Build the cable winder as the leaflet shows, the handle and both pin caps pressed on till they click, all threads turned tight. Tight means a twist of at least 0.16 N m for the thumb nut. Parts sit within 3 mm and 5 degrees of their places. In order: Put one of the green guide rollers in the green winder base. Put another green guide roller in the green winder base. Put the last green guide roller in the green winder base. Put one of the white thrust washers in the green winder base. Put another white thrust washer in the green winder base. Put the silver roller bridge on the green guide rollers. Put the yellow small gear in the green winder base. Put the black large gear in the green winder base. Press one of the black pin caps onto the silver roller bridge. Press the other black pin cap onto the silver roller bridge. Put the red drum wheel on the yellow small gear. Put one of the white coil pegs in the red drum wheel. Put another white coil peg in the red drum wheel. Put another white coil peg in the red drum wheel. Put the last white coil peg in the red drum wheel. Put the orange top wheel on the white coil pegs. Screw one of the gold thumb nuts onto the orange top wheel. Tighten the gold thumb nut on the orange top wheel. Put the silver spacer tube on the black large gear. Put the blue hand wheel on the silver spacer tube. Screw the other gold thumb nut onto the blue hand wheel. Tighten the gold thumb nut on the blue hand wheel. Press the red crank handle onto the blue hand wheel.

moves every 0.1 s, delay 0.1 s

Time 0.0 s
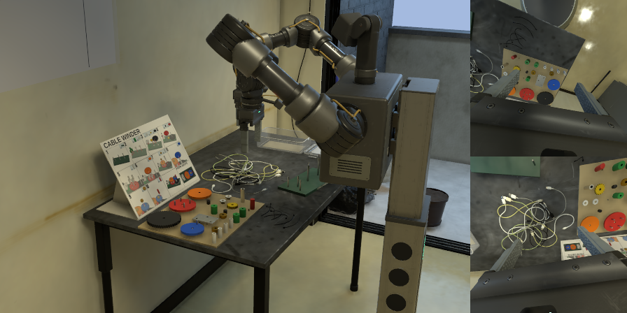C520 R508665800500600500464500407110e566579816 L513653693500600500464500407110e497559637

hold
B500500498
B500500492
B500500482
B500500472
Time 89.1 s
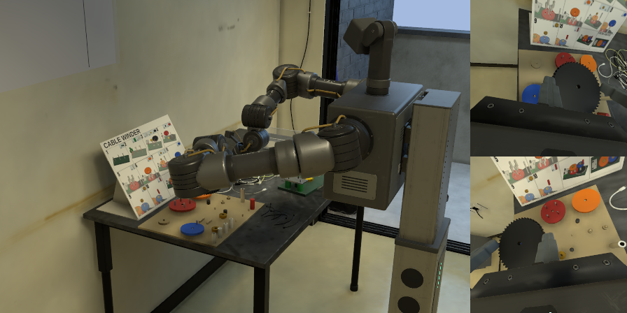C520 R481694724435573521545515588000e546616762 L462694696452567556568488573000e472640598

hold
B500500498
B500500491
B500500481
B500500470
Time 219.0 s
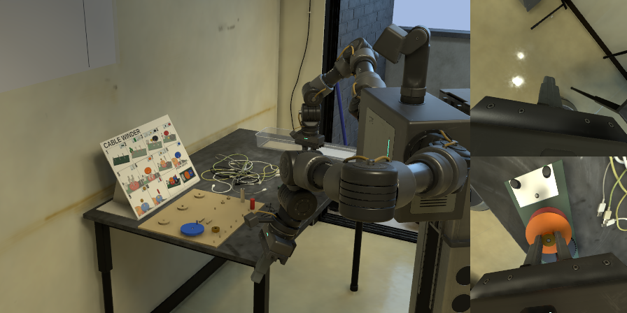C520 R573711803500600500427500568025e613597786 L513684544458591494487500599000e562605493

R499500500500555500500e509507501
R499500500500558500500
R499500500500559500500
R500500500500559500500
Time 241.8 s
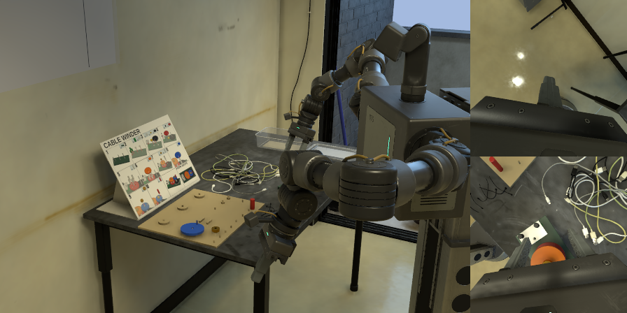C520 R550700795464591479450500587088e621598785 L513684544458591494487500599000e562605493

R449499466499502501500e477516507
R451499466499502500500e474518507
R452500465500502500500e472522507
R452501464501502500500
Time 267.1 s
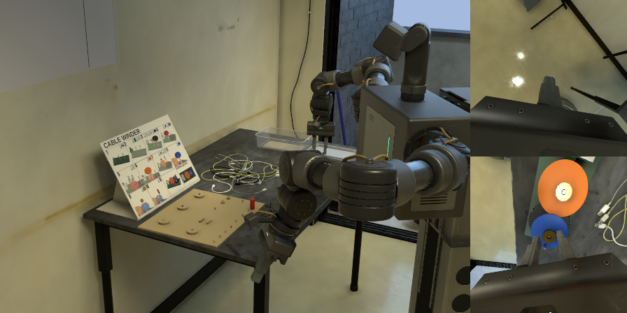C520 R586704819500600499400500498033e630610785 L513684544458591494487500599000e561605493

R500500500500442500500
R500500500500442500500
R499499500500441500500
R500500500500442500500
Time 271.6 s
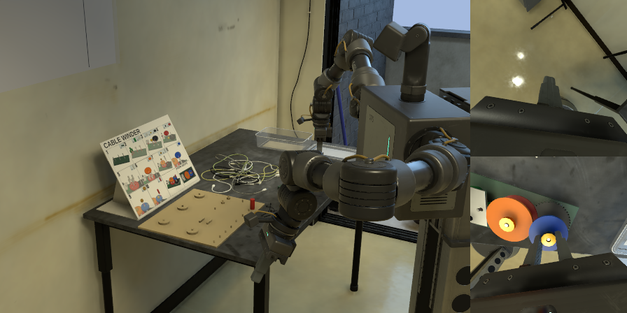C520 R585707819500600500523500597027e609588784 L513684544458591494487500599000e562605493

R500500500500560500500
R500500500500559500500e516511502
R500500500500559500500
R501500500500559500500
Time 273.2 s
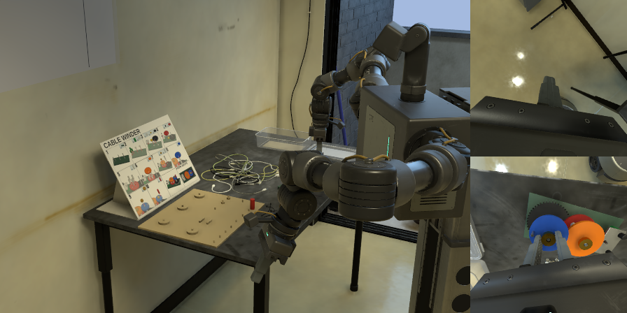C520 R585707819500600500473500404027e625604786 L513684544459591494487500599000e562605493

R501500499500559500500
R501500499500560500500
R501500499500560500500
R501500499500559500500e505515500
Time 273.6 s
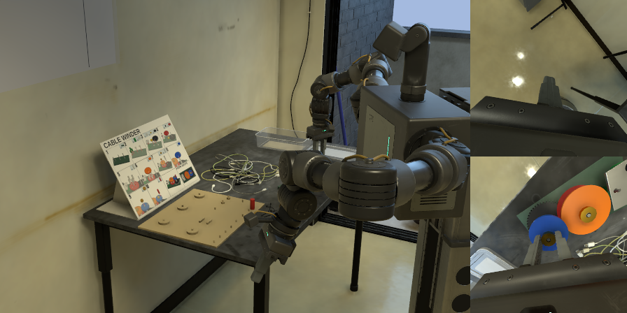C520 R585707819500600500412500452027e628609786 L513684544458591494487500599000e562605493

R501500499500556500500
R501500499499538500500
hold
hold
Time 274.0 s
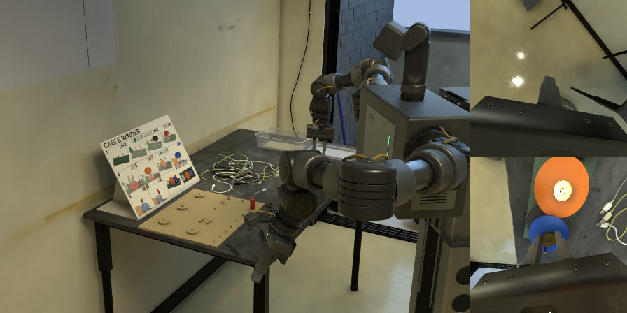C520 R585707819500600499402500522027e630614786 L513684544458591494487500599000e561605493

hold
R501500499500500500510
R501500499500500500506
hold
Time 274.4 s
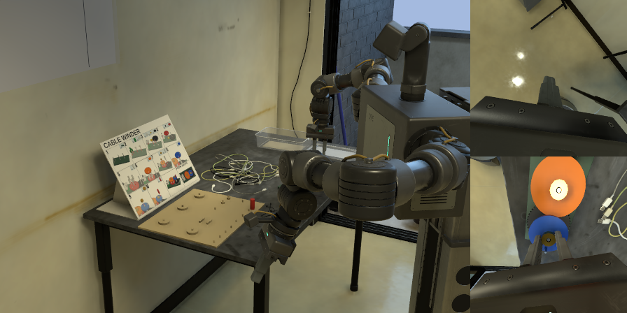C520 R586707819500600499403500523033e630614786 L513684544458591494487500599000e561605493

R500500500500499500500
R499496500
R499490500
R500488500500488500500
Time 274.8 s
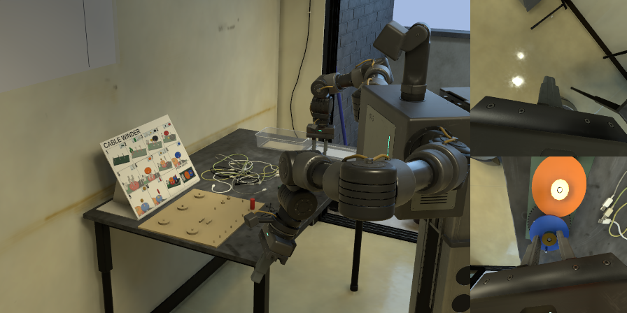C520 R586707819500600499403500523033e630613786 L513684544458591494487500599000e561605493

R500492500500467500500
R500497500500450500500
R499500500500442500500e495490500
R500500500500441500500
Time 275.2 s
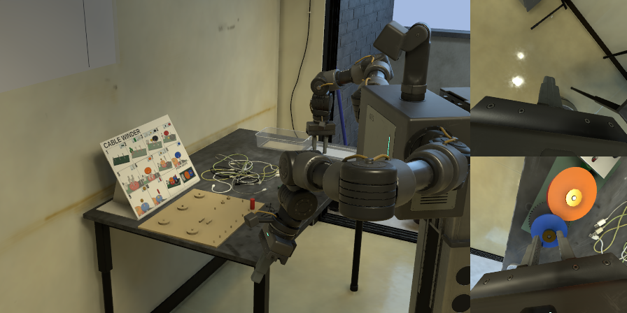C520 R586704819500600499406500467033e629609786 L513684544458591494487500599000e561605493

R500500500500442500500
R501499500500442500500
R500500500500442500500
R500500500500441500500
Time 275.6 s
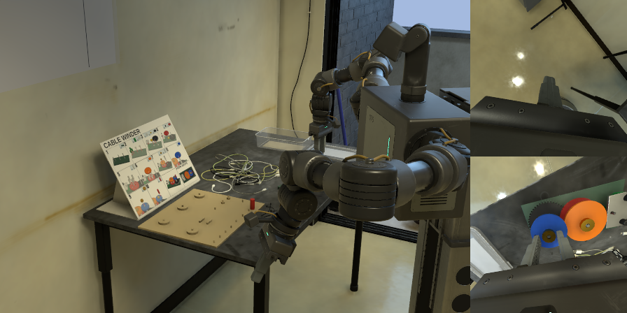C520 R586704819501600500456500410033e627604785 L513684544458591494487500599000e562605493

R500500500500441500500e494491500
R500500500500442500500
R500500500500442501500
R500500500500442500500
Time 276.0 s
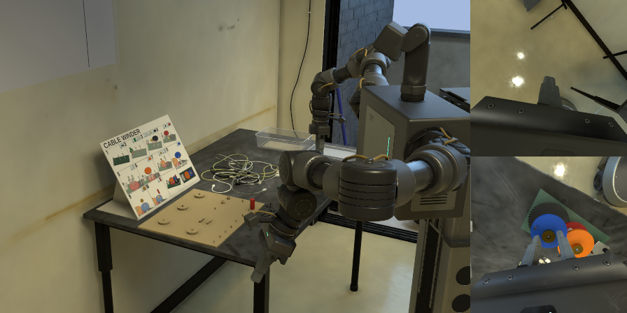C520 R586704819501600500533500406033e624600785 L513684544458591494487500599000e562605493

R500499500500442500500
R499500499500442500500
R500500499500441500500
R500500500500442500500e492491499
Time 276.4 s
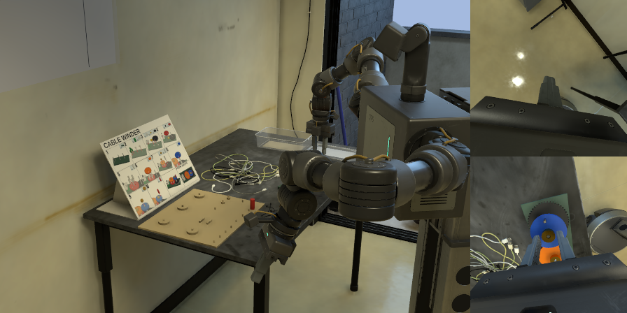C520 R585704819500600500585500448033e621596785 L513684544458591494487500599000e561605493

R501499500500442500500
R500499500500442501500
R500500500500441500500
R500500500500441500500
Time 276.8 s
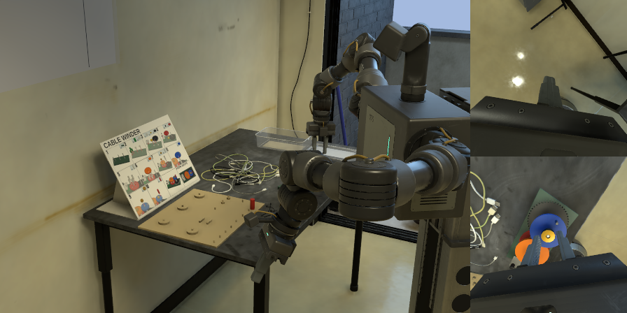C520 R586704819500600500597500523033e618592784 L513684544458591494487500599000e561605493

R500500500500441500500
R500500500500442500500
R500500500500442500500e489494499
R500500500499441500500
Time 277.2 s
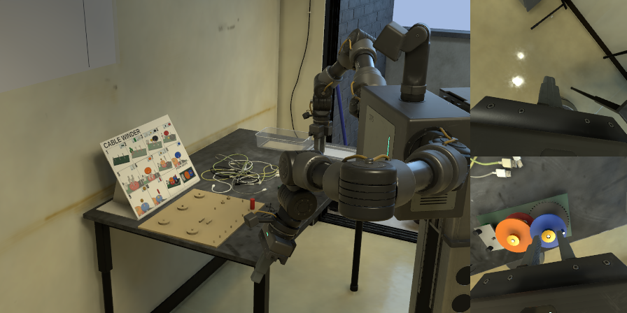C520 R586704819500600500552500585033e613588784 L513684544458591494487500599000e561605493

R500499500499442501500
R500499500500442501500
R500500499500442500500
R500503500500453500500
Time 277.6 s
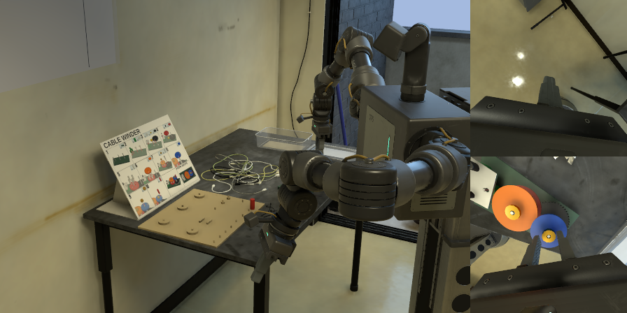C520 R586704819500600500468500595033e606585783 L513684544458591494487500599000e561605493

R500507500500474500500
R500509500
R501508500500499500500
R500505500
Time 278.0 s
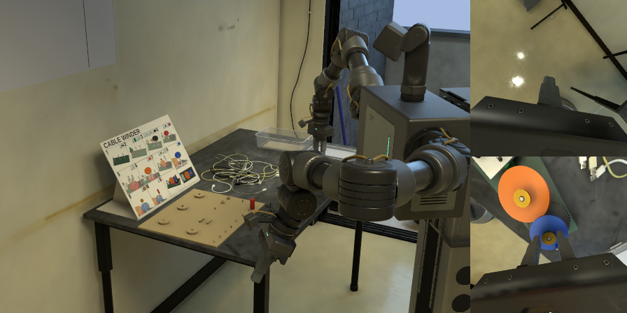C520 R585706819500600500447500585033e604585783 L513684544458591494487500599000e562605493

hold
hold
R501500500500500500468
R501500500
hold
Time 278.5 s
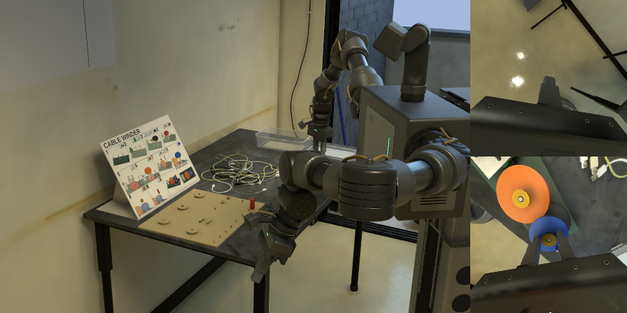C520 R586707819500600499447501584031e603587783 L513684544458591494487500599000e562605493

hold
R500500499500504500500
R500500499500522500500
R500500499500542500500e514506502
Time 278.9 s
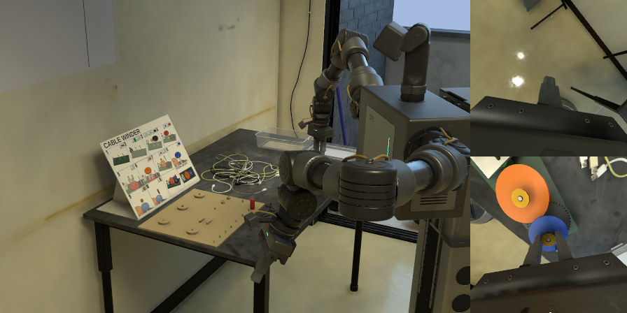C520 R586707819500600500448500585026e604587783 L513684544458591494487500599000e562605493

R500500499500555500500
R500500499500558500500
R500500499500559500500
R500500500500559500500
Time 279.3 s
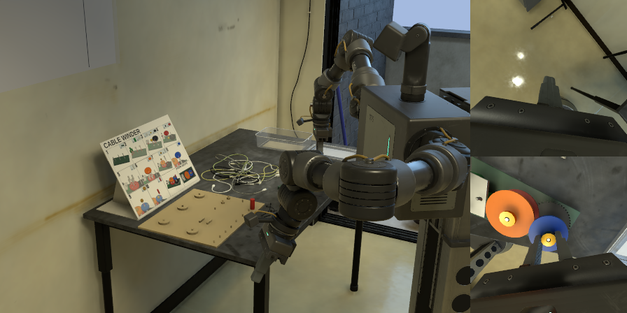C520 R586707819500600500509500600026e609589784 L513683544458591494487500599000e562605493

R500500500500558500500
R500500500500558500500
R500500500500558500500
R500500500500558500500e514510501
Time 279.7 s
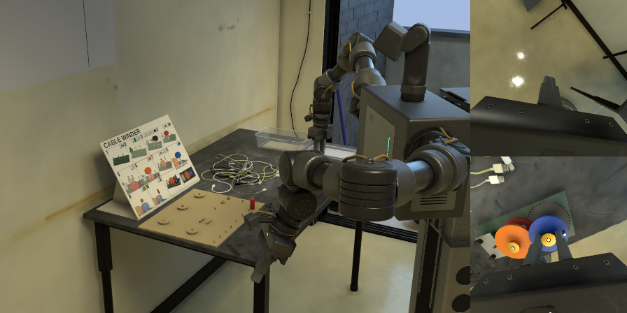C520 R585707819500600500583500556026e614592785 L513684544458591494487500599000e562605493

R500500500500558500500
R501500500500559500500
R501500500500559499500
R501500500500559499500
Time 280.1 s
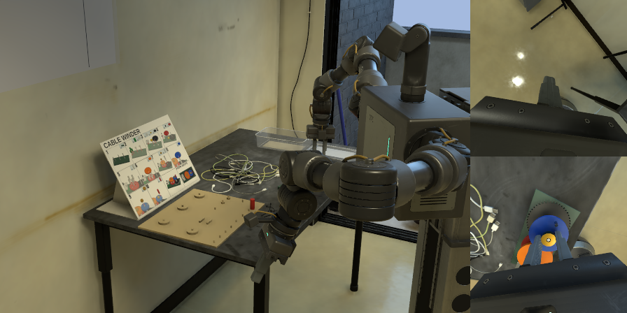C520 R585708819500600500598500482026e619596785 L513684544458591494487500599000e562605493

R501500500500559500500
R501500500500558500500e511513501
R501500500500558500500
R501500500500559500500
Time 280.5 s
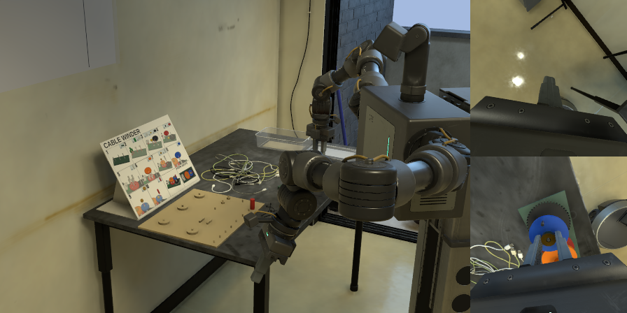C520 R585708819500600500565500424026e622599785 L513684544459591494487500599000e562605493

R501500500500559500500
R501500500500558499500
R501500499500558499500
R501500499500558500500e509513500
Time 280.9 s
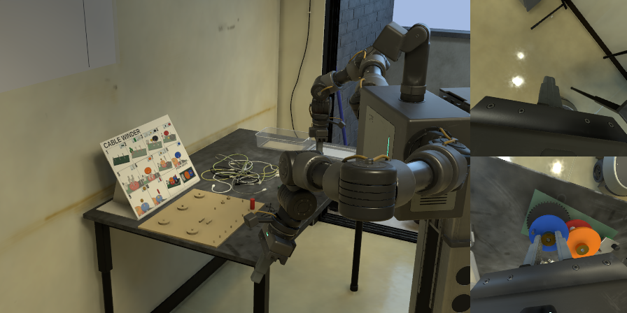C520 R585708819500600500491500400026e625604786 L513684544459591494487500599000e562605493

R501500499500558500500
R501500499500558500500
R501500499500558500500
R501500499500559500500
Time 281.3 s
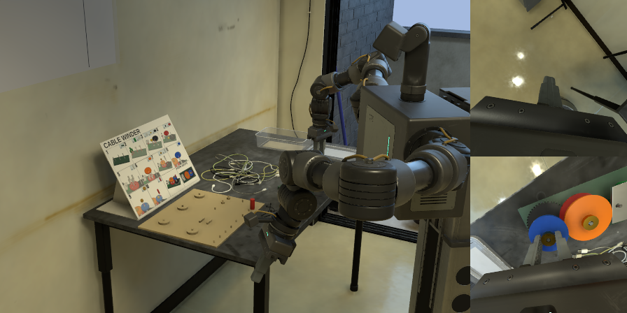C520 R585708819500600500418500443026e628609786 L513684544458591494487500599000e562605493

R501500499500559500500e505514500
R501500499500555500500
R501500499500536500500
hold
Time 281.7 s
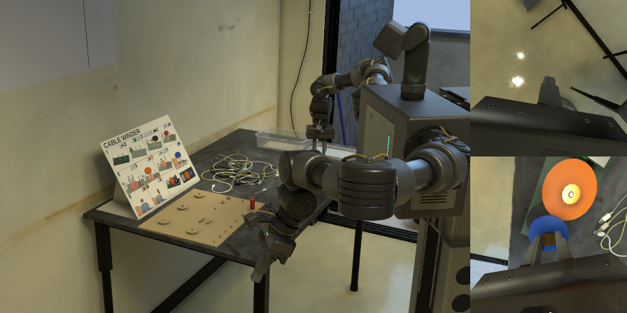C520 R585708819500600500400500507026e630613786 L513683544458591494487500599000e561604493

R501500499500503500500
hold
hold
R501500499499499500510
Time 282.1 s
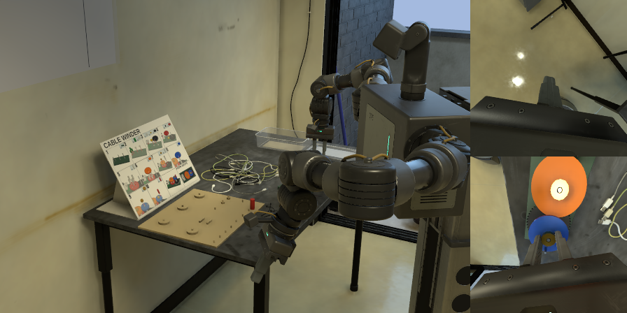C520 R585708819500600500402500522026e630614786 L513684544459591494487500599000e561605493

R501500499499499500506
hold
hold
R499496500
